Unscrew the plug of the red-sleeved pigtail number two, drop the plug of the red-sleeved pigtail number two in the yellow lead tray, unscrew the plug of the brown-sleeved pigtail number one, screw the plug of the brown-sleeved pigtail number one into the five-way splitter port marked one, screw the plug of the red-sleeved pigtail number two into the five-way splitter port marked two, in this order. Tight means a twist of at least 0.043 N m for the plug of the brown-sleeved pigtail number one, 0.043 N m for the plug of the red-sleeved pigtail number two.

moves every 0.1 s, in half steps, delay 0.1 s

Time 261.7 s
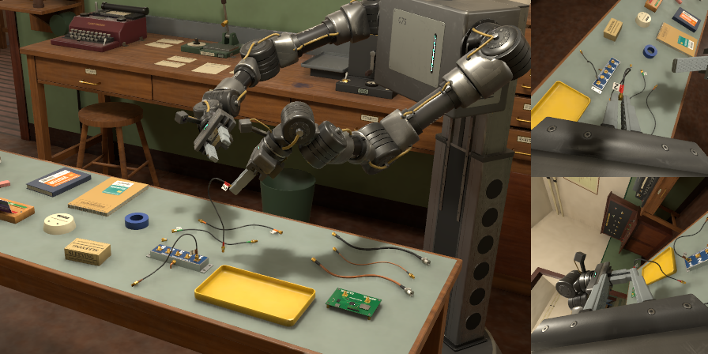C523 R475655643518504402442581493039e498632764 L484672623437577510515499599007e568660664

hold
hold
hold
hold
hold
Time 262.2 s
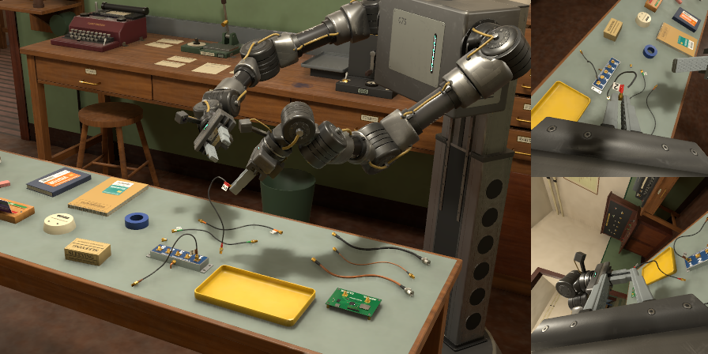C523 R475655643518504402442581493039e498632764 L484672623437577510515499599007e568660664

hold
hold
hold
hold
hold
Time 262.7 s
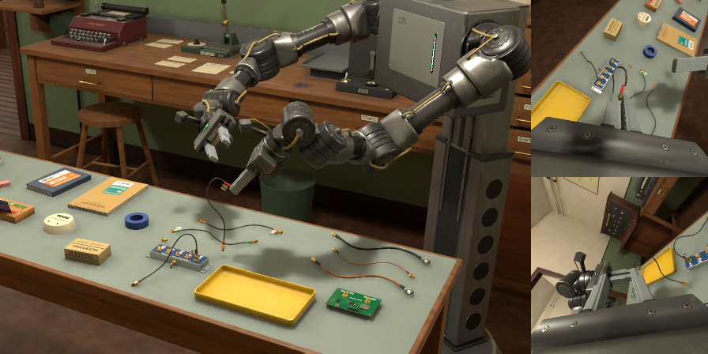C523 R475655643518504402442581493039e498632764 L484672623437577510515499599007e568660664

hold
hold
hold
hold
hold
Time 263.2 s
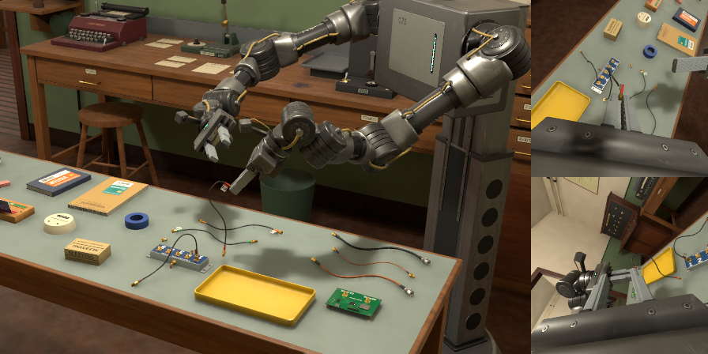C523 R475655643518504402442581493039e498632764 L484672623437577510515499599007e568660664

hold
hold
hold
hold
hold
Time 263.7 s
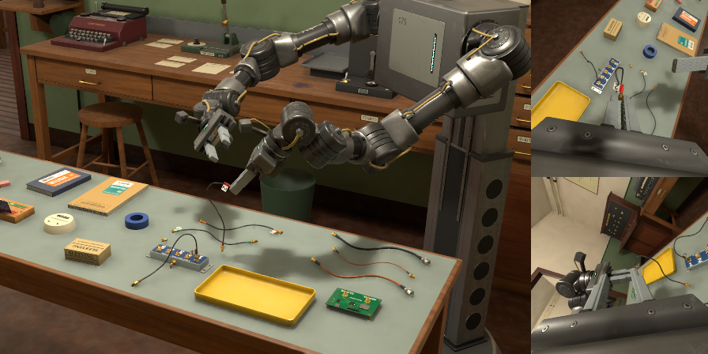C523 R475655643518504402442581493039e498632764 L484672623437577510515499599007e568660664

hold
hold
hold
hold
hold
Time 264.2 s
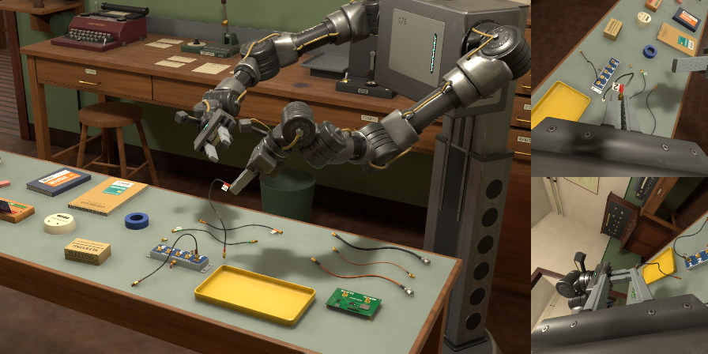C523 R475655643518504402442581493039e498632764 L484672623437577510515499599007e568660664

hold
hold
hold
hold
hold
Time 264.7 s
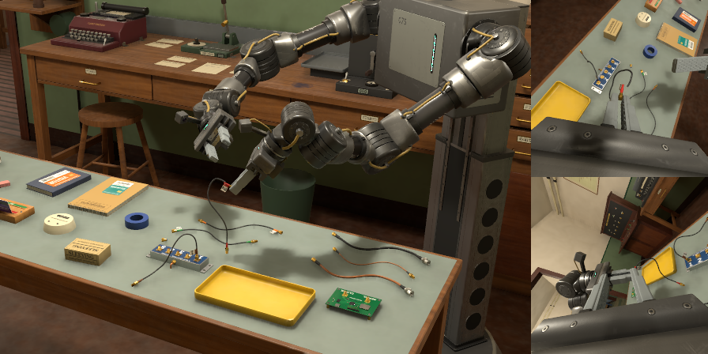C523 R475655643518504402442581493039e498632764 L484672623437577510515499599007e568660664

hold
hold
hold
hold
hold
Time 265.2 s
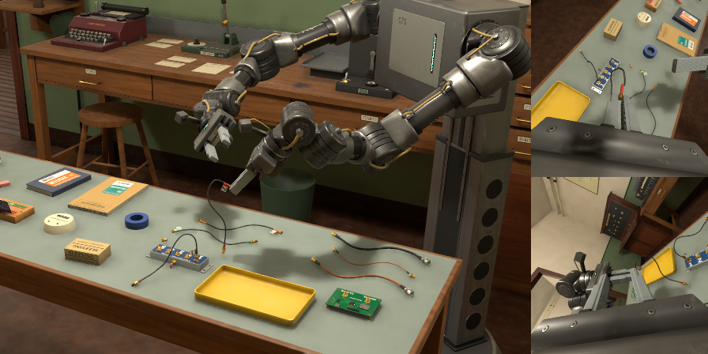C523 R475655643518504402442581493039e498632764 L484672623437577510515499599007e568660664

hold
hold
hold
hold
hold
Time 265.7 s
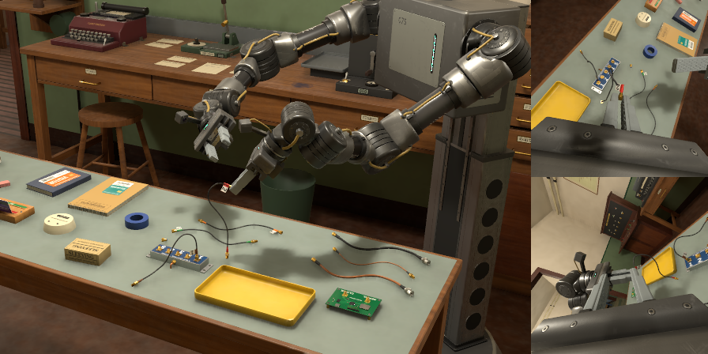C523 R475655643518504402442581493039e498632764 L484672623437577510515499599007e568660664

hold
hold
hold
hold
hold
